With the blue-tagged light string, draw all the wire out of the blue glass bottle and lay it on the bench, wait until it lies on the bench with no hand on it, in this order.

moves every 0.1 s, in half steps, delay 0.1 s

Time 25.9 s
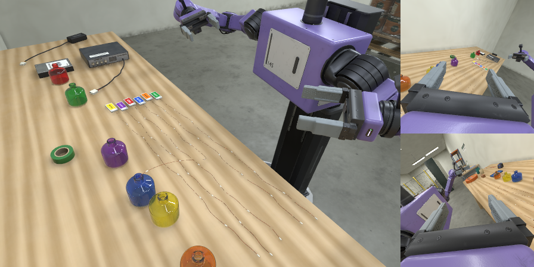C539 R507571483538507408412531465094e539595592 L554567362407507536535491593094e663615374

hold
L492504500500498498500
L480508500501492496494
L459516500500484492500
L439524500500478490495
L420534500499472485500
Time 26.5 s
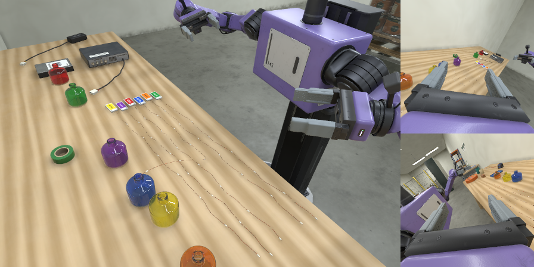C539 R507571483538507408411531465094e539595592 L550569361406509532531490595088e663613373

L408542500500466482495
L402544498500462480500
L400544500500462482494
L400542502498462481500
L399544504498462481495
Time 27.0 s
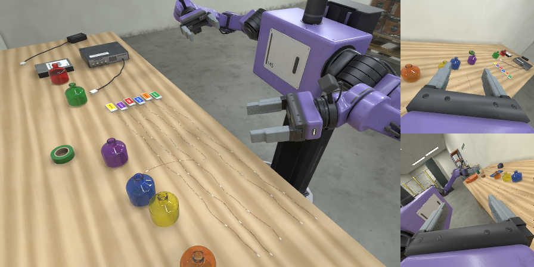C539 R507571483538507408411531465094e539595592 L527579361403525504500488599072e660597360

L400542502500460482500
L400542500500460482495
L400540498500458482500
L402542498498458481495
L404540501498460481500
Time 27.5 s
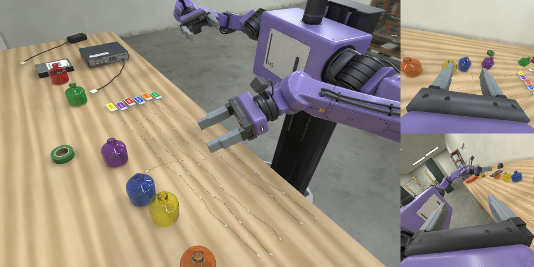C539 R507571483538507408411531466094e539595592 L505588361411539477472490595062e633571344

L404542501498462481496
L412538502499464484500
L424532503499468485500
L444524503500476488500
L461516502500482492500
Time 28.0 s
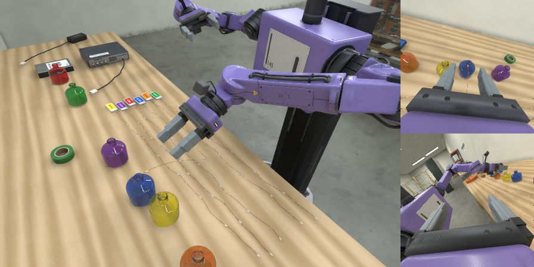C539 R507571483538507408411531466094e539595592 L482598361429551451443498582053e596553348

L480510500
L490504500500494498500
L498500500
L500498500500500500500
hold
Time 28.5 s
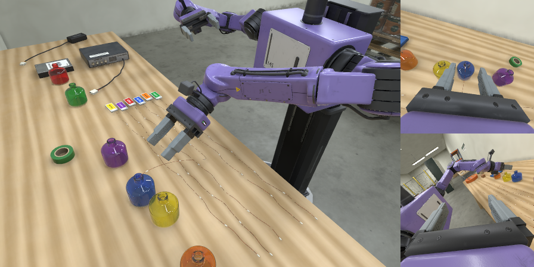C539 R507571483538507408411531465094e539595592 L478600362434553447437500578053e587551353

L500504498500500500494
L495514495
L488526489500500500491
L481538482
L476546477498500500492
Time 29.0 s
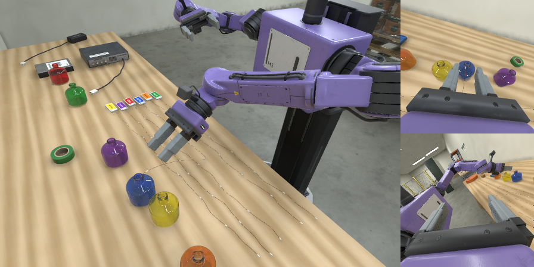C539 R507571483538507408411531465094e539595592 L477603360434553447437500578038e586552353

L474546476
L474540478500500500496
L477528481
L484520487
L491510492
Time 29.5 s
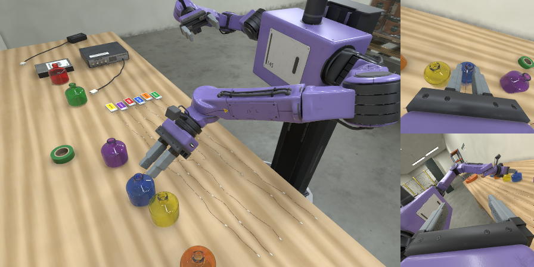C539 R507571483538507408411531465094e539595592 L471613355434553447437500578026e581557353

hold
hold
L500500500500502500474
hold
L500500500500500500500
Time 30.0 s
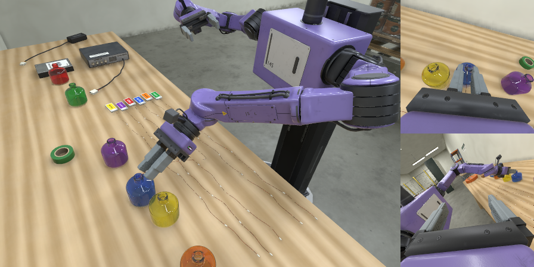C539 R507571483538507408411531465094e539595592 L470613355434553447437500578021e581558353

hold
hold
hold
L500486500
L500472500
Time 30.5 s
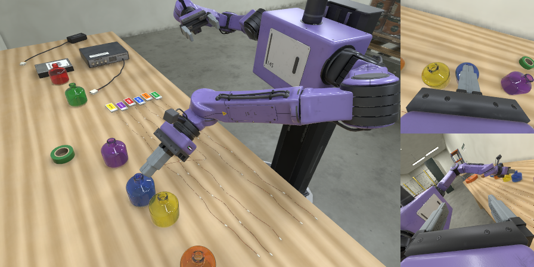C539 R507571483538507408411531465094e539595592 L470613355434553447437500578000e580558353

L502454500
L502446500
L502440500
L500438500
L502436502497500504500
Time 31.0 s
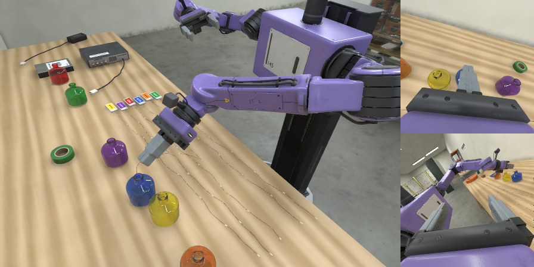C539 R507571483538507408412531465094e539595592 L470602355434553447437500578000e583554353

L504438503494500507500
L504448503494500507500
L504464501
L502480500498498502500
hold
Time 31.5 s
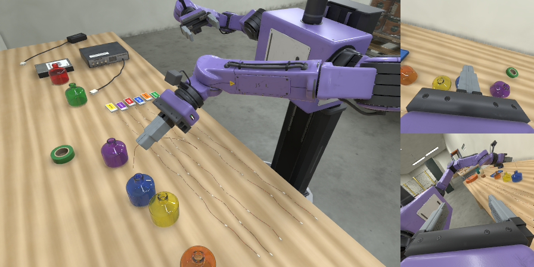C539 R507571483538507408411531465094e539595592 L471590355432549445437500578000e585550354

hold
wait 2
L498500502
L487502512
L477506524
L459512543
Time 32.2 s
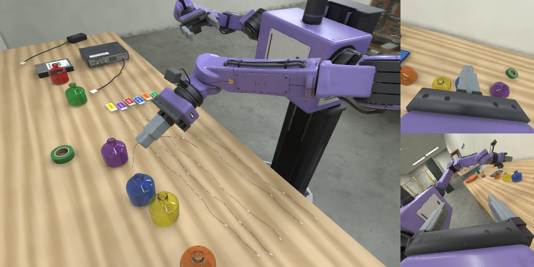C539 R507571483538507408411531465094e539595592 L470590356432548445437500578000e584549355

L448520557502502500500
L443538560
L448558555
L455570548
L463574541
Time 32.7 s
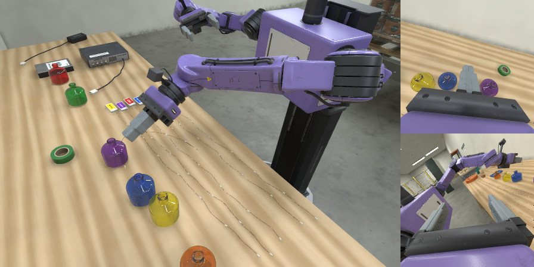C539 R507571483538507408411531465094e539595592 L460595366432549445437500578000e571551363

L476572528
L489568516
L506558511
L519550516
L528540522506500493500
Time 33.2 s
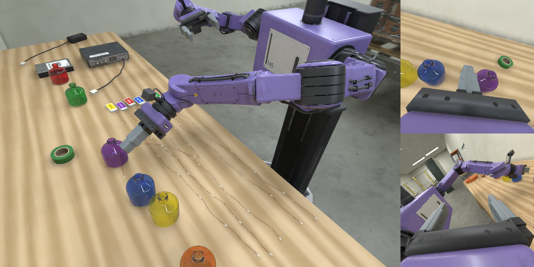C539 R507571483538507408411531465094e539595592 L454613374432549446437500578000e562559368

L533536527511500484500
L532532525519500477500
L528530522522500472500
L523528517525500468500
L518526514525500468500
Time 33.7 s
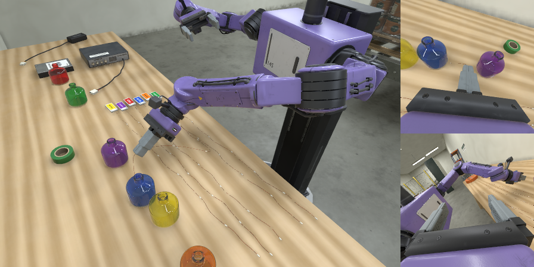C539 R507571483538507408412531465094e539595592 L461622379439562451437500578000e563560366

L514524511527500469500
L512522511527500469500
L511522508525500468500
L511520508525500468500
L509522508525500468500
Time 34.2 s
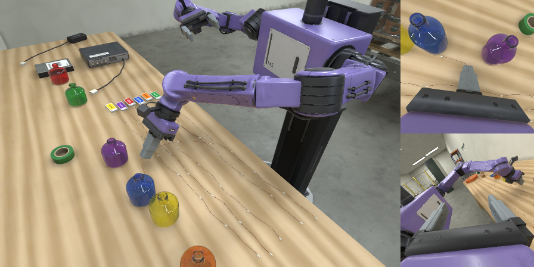C539 R507571483538507408411531465094e539595592 L464627382456583465437500578000e562562367

L505520505525500468500
L504518503524500470500
L504516503524500470500
L504512501524500470500
L502508500524500470500
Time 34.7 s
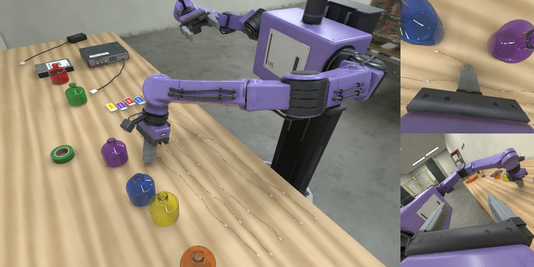C539 R507571483538507408411531466094e539595592 L466632383481597485437500578000e557567372

L500504500521500476500
L500502502516500481500
L500500500508500489500
L502500500
hold
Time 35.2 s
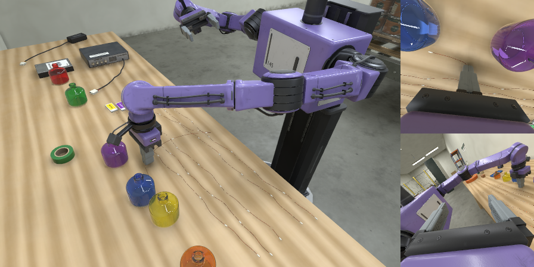C539 R507571483538507408411531465094e539595592 L466633384500600500437500578000e550571383

hold
hold
hold
hold
hold
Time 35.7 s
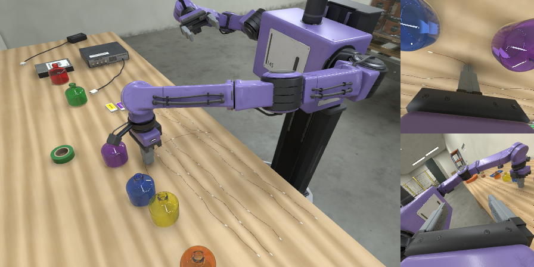C539 R507571483538507408412531465094e539595592 L466633384500600500437500578000e550571383

L505498495495500505500
L513492495489498512500
L522486492484496519500
L529482490481496525500
L531480488478496528500
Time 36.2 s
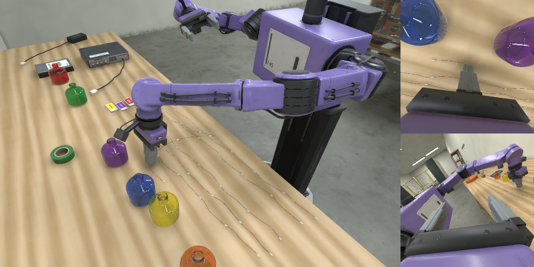C539 R507571483538507408412531465094e539595592 L469632382491599492436500577000e555568375

L533482486476496528500
L535488481476492528500
L534494472476490526500
L536500464475488523500
L536502463475488523500
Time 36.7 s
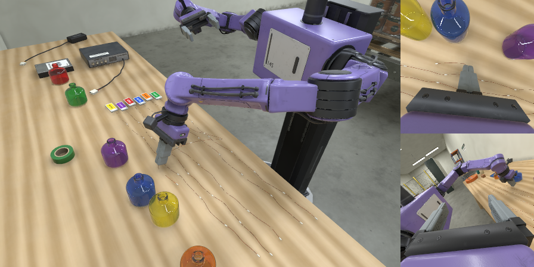C539 R507571483538507408412531465094e539595592 L477628377470591472432500573000e568561362

L537502461475486523500
L537504461475486523500
L537506459475486523500
L535510458478486520500e524500484
L530508463483486515500e517504487
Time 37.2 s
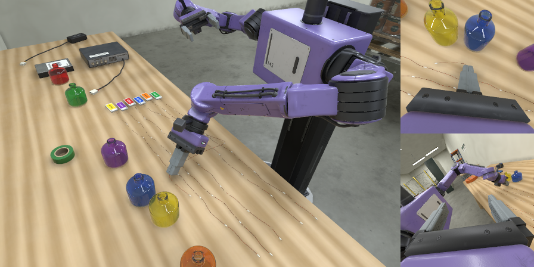C539 R507571483538507408412531465094e539595592 L484629369459578453425500566000e576558356

L522508472487490512500
L511506484493494507500
hold
hold
hold
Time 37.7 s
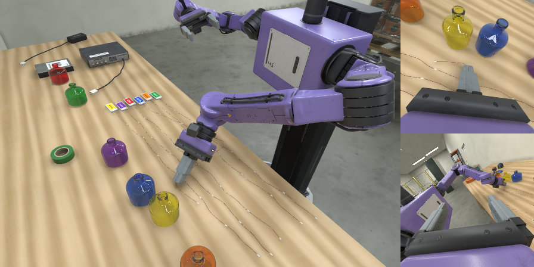C539 R507571483538507408411531465094e540595592 L489631363456569443420499560000e579559354

L502498500500500500540
L502498500500500500540
L500500500500500500540
L500500500500500500516
hold
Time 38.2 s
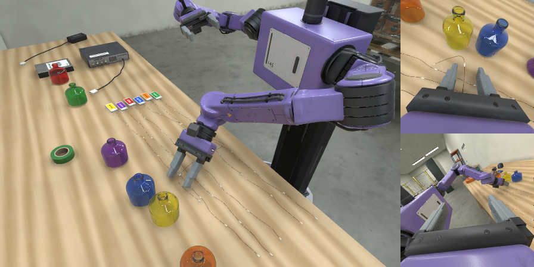C539 R507571483538507408411531465094e540595592 L489631363456569443420499560052e579559354

hold
L502490500498500500506
L504470503
L507446507496500499510
L509428514
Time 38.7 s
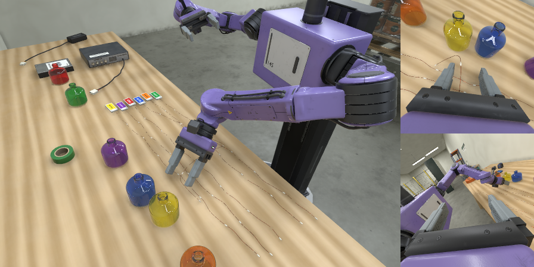C539 R507571483538507408412531465094e540595592 L489627363456569442420500561068e579558354

L519418528496500501509
L530414543495500503500
L539418551495500505506
L537430548495498503500
L531446539496498501500
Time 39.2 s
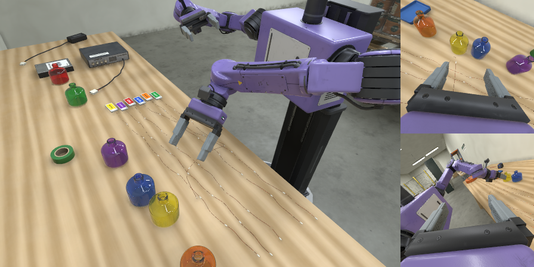C539 R507571483538507408412531465094e540595592 L495608372454566440421500561083e584548356

L521464529
L511478517498500502500
L505490507
L502496502500500500503
L500500500
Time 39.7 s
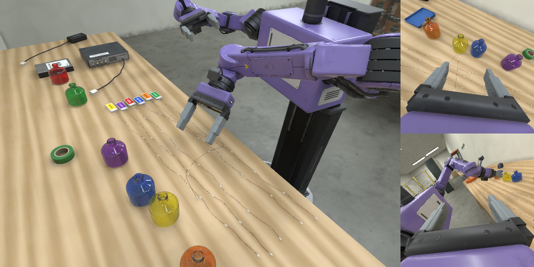C539 R507571483538507408412531465094e540595592 L499602377454564438420501560083e585542358

hold
hold
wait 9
L499504494495498497495
L498508487489498494487
L496516479480496488500
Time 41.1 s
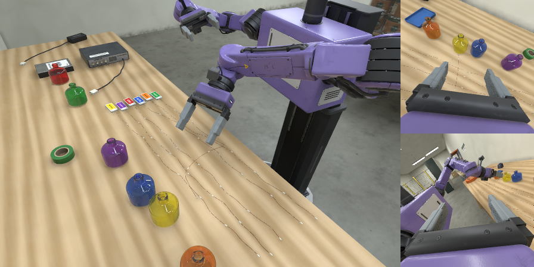C539 R507571483538507408411531465094e540595592 L499602377455564438420502560082e585542358

L495522474475494485489
L492526468469494481500
L491528465467492481490
L491530463466492479500
L493528464466492479492
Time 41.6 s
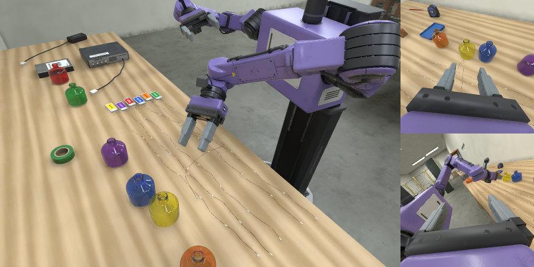C539 R507571483538507408411531465094e540595592 L498607370465555424419524554052e576540366

L493526464471494482500
L493524464478496487490
L494528460487498493500
L495530456495500497495
L496528458
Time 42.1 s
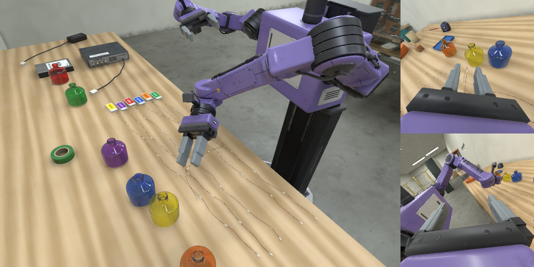C539 R507571483538507408411531465094e540595592 L496614361476541412421545543034e567542373

L497522467
L497512483
hold
L500500500
L500500500500500500471
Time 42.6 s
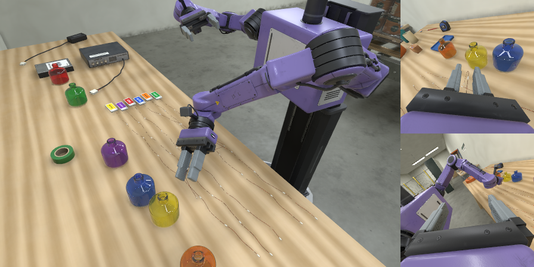C539 R507571483538507408411531465094e540595592 L495618355476540412422545543029e567545371

hold
hold
hold
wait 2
L505488495
L511478488500500502500
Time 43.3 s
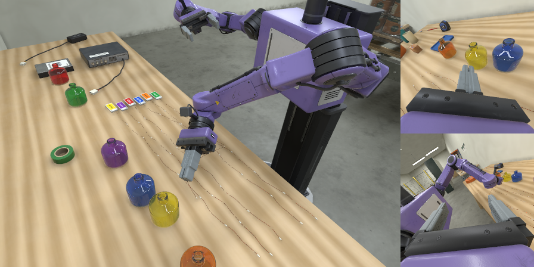C539 R507571483538507408411531465094e540595592 L495618355476540412422545543002e567545371

L515470479501498504500
L516470471502496511500
L516480460504494519500
L516492454505490526500
L514500450506490530500
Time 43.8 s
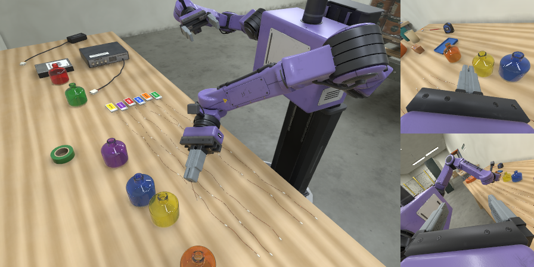C539 R507571483538507408412531465094e540595592 L498612349475540412418539542002e573542366

L513502448508488532500
L513502448508490532500
L514502450508490532500
L514502454506490530500
L512502460505492526500
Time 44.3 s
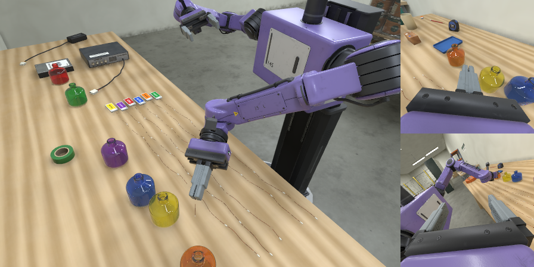C539 R507571483538507408411531465094e540595592 L501613336472539412407512535002e581546358

L508500469504494519500
L506500481503496513500
L502500490
hold
hold
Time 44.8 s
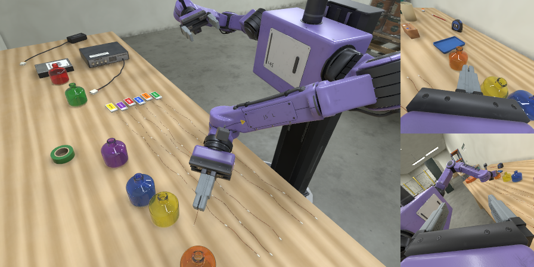C539 R507571483538507408411531465094e540595592 L503613331471538412405499531002e586549354

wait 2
L502512502
L501526506500500498500
L504536521507500495500
L507536534516500493500
L510532543526500491500
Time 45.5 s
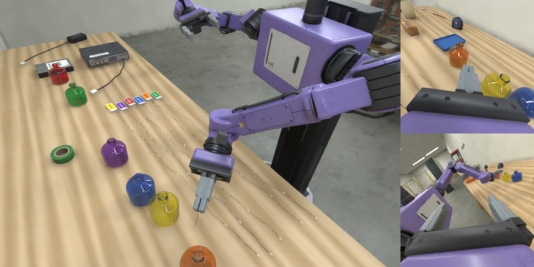C539 R507571483538507408411531465094e540595592 L503616331471538412405500531002e585550354

L512528543533500490500
L510526539537500489500
L510526533537500489500
L507526526537500487500
L506524520537500487500
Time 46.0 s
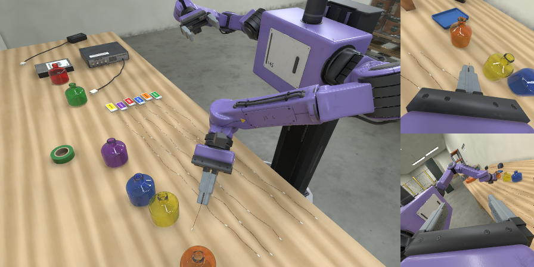C539 R507571483538507408411531465094e540595592 L505624342476562425405500531002e587553352

L505522515537500489500
L503520513537500489500
L503520513537500489500
L503518513537500487500
L504516511537500487500
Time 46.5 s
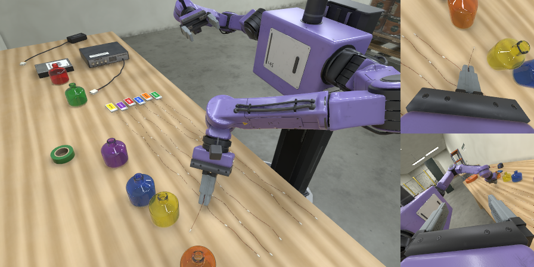C539 R507571483538507408411531465094e540595592 L507629345482581444405500531001e591557349

L503510507537500489500
L503508507537500489500
L503508507537500489500
L503508507537500489500
L501506504537500489500
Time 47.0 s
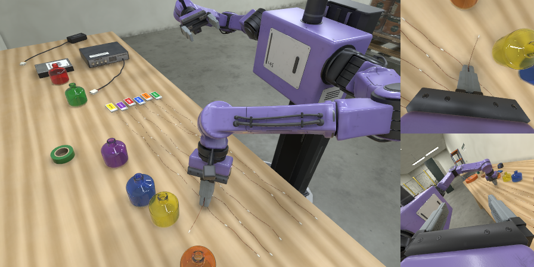C539 R507571483538507408411531465094e540595592 L507632348492596474405500531001e592560347

L501504504537500489500
L502502502535500489500
L502500502529500490500
L500500502522500492500
hold
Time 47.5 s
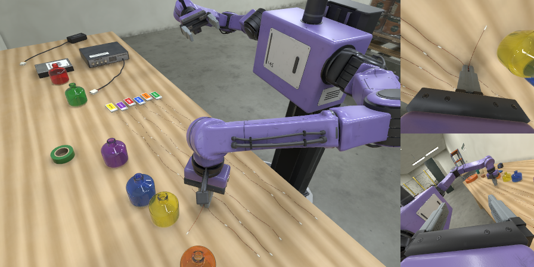C539 R507571483538507408411531465094e540595592 L508633349501600503405500531001e590563347

L502500502504500499500
L502500500
hold
hold
hold
L500500500500500500540
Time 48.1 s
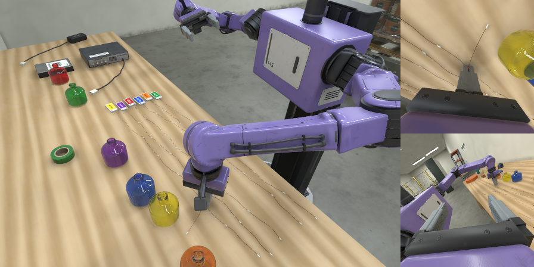C539 R507571483538507408411531465094e540595592 L508633349503600508405500531001e589564348

L500500500500500500540
L500500500500500500540
L500500500500500500520
L500496500
L502478500493500503500
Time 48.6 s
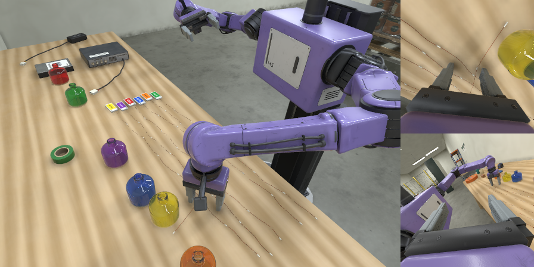C539 R507571483538507408411531465094e540595592 L508633349503600508405500531061e589564348

L502458502485500505505
L503436507474500507500
L503424513469500510507
L507424524465500511500
L512434533465500511505
